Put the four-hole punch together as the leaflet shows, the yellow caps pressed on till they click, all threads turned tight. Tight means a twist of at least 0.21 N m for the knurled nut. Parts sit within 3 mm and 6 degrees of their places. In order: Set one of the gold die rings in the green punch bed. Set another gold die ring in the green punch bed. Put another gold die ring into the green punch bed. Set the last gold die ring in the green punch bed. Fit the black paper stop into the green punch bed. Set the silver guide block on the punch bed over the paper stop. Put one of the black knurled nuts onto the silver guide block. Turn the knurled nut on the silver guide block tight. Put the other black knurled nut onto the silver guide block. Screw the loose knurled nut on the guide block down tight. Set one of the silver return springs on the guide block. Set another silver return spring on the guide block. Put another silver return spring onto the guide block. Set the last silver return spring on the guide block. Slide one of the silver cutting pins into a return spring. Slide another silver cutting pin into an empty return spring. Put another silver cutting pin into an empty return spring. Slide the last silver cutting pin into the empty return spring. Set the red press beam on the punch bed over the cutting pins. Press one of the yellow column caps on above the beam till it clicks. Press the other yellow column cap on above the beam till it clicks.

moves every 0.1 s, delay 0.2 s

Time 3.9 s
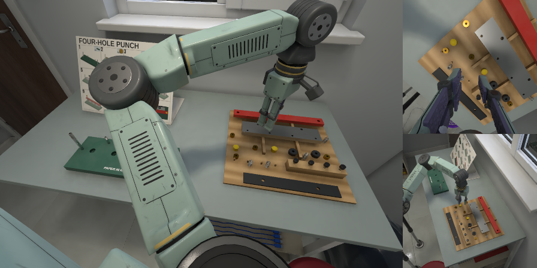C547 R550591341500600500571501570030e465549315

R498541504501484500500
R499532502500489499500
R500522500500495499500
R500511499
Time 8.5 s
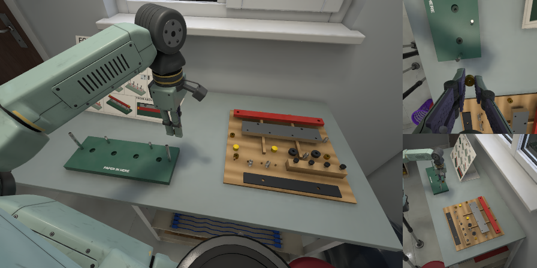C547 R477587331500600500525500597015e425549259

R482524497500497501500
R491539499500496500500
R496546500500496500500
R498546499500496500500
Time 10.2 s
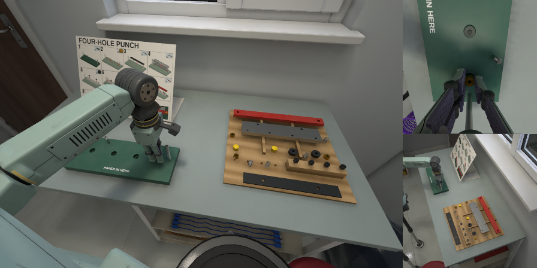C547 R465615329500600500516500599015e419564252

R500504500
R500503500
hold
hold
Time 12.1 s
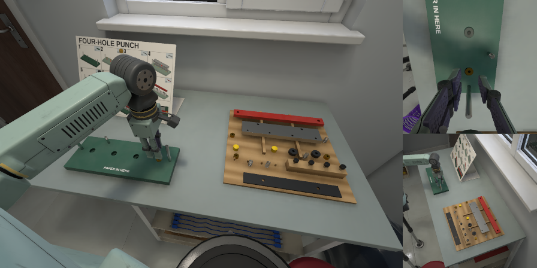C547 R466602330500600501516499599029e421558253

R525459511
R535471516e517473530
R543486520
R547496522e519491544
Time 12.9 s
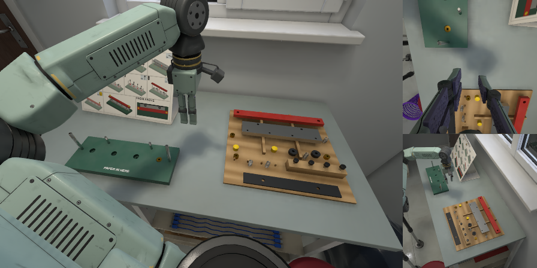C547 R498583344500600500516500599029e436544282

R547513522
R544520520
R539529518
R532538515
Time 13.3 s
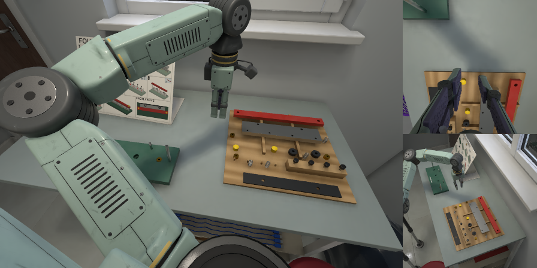C547 R521590355499600500516500599029e449543299

R522546511
R513547507
R506538503
R501525501
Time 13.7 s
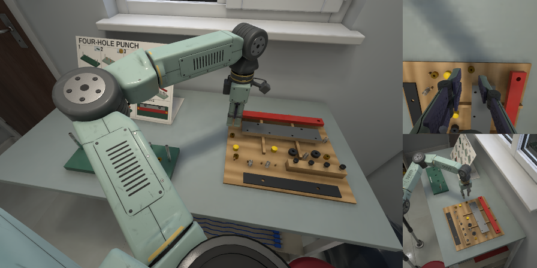C547 R530607359499600500516500599029e455551308

R499512500
R499504499500500500500
hold
R500500500
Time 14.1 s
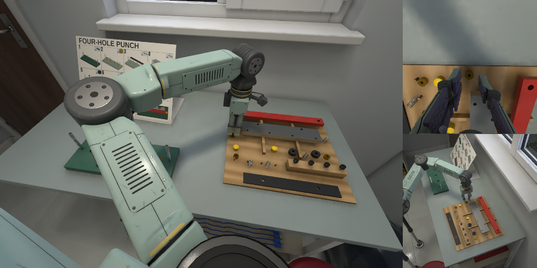C547 R530614359500600500516500599029e455554309

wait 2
R500506500
R501512500
R501514500
R500513500
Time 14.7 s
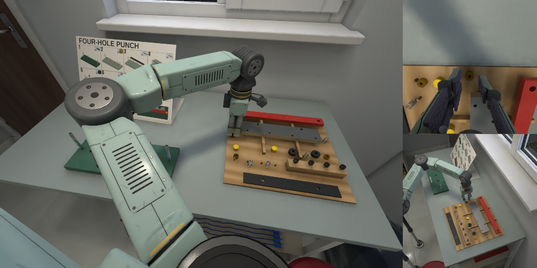C547 R530617359500600500516500599029e455555309

R500508500
R500505500
hold
hold
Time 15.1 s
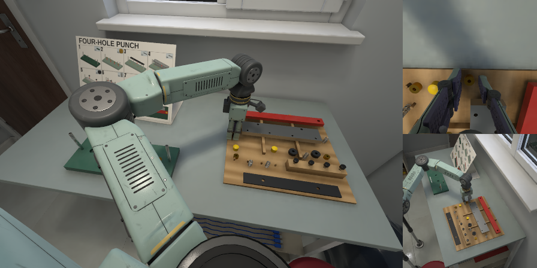C547 R530620359500600500516500599029e454557310

R500500500500500500480
hold
hold
hold
hold
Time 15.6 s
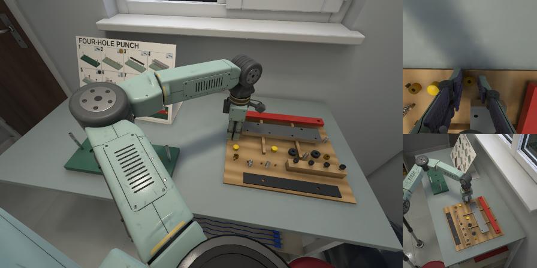C547 R530620359500600500516500599020e454557310

hold
hold
hold
hold
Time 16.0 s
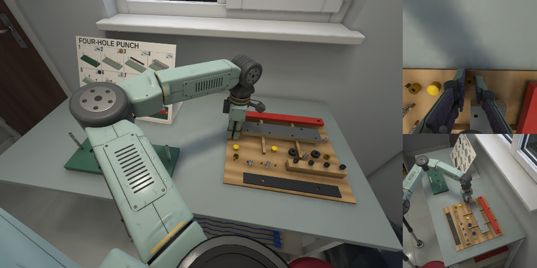C547 R530620359500600500516500599015e454557310

hold
R499489499
R496478498
R483471495
R469469491
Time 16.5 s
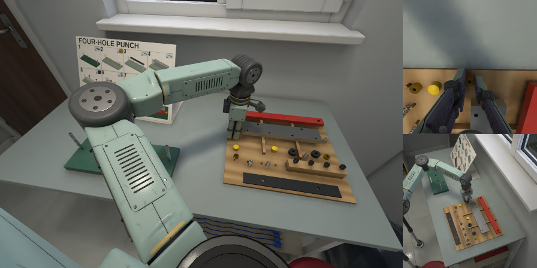C547 R530617359500600500516500599015e454555309

R458474487
R452482485
R449489484499500500500
R449494484
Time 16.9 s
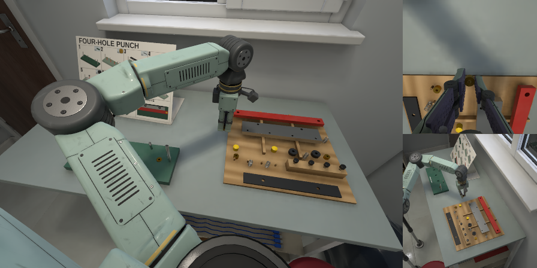C547 R515605354500600501516499599015e442550296

R448497484
R447498483
R448499483
R448500483
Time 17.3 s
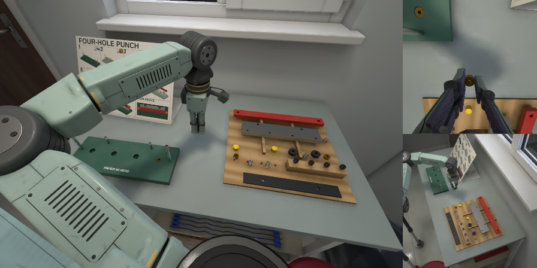C547 R493603347500600500516499599015e430553279

R447501484
R448501484
R449502484
R449505484
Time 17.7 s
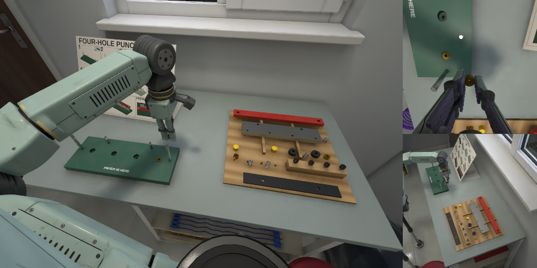C547 R470603340501600500516500599015e423557261

R455514486
R465523489
R480524494
R492520497
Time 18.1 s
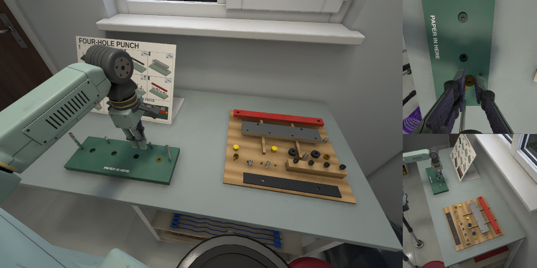C547 R449607333501600500516500599015e419563248

R499511499
R500504500
hold
hold
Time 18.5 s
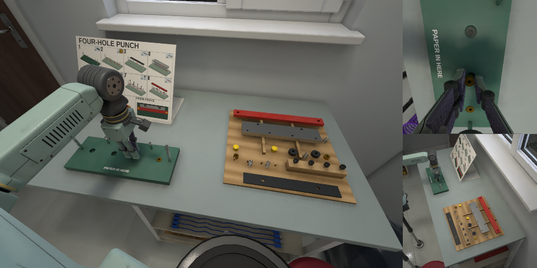C547 R445614332500600500516500599015e419566247

hold
R500501501
R500503501
R501504500
R501504500
R500503500
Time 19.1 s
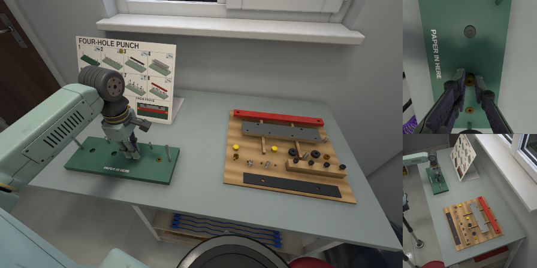C547 R446615332500600500516500599015e419566247

R500504500
R500504500
R500504500
hold
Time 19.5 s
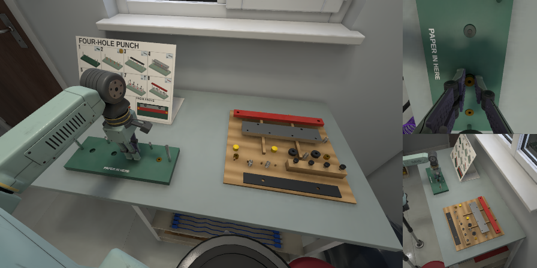C547 R446617332500600500516500599015e419567247

R500500500
hold
hold
hold
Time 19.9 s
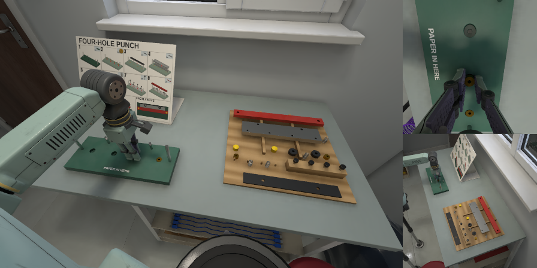C547 R446617332500600500516500599015e419567247

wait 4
R500500501
R499500501
hold
R499500500
R499500499
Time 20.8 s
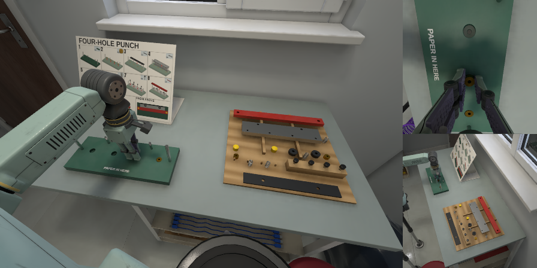C547 R445617333500600500516500599015e419567247

hold
R500501499
hold
R501500500
R501500500
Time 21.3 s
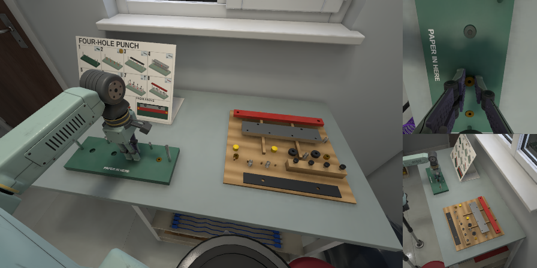C547 R445617332500600500516500599015e418567247

hold
R500500501
hold
R500501501
R499501500
hold
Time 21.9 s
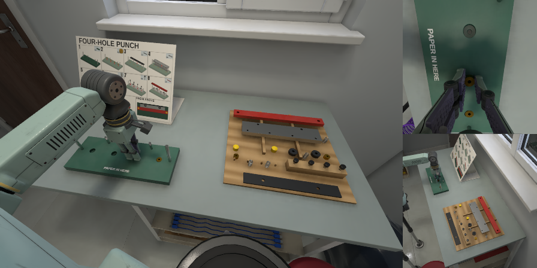C547 R446617333500600500516500599015e419567247

R500501499
hold
hold
R500500500500500500510
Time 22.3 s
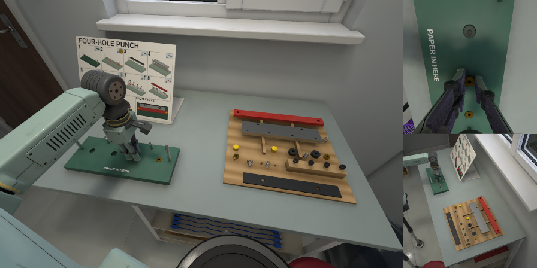C547 R445617332500600500516500599015e418567247

hold
hold
hold
hold
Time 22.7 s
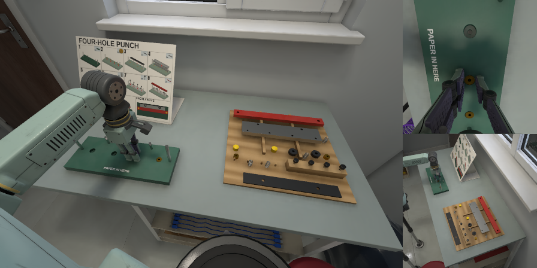C547 R445617332500600500516500599025e418567247

hold
R501491500
R502479500500500500504
R510466500
R520460500e507469507
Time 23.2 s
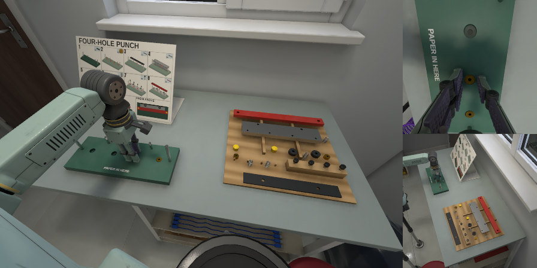C547 R446613332500600500516500599025e419565247

R532463501e511460509
R542469501e512464513
R548478501e509480520
R552484500e507491525
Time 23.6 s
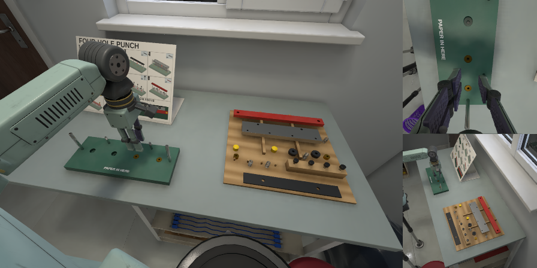C547 R459597333500600500516500599029e423550251

R553490500e509492528
R553493501
R553495501
R553497501e514492533
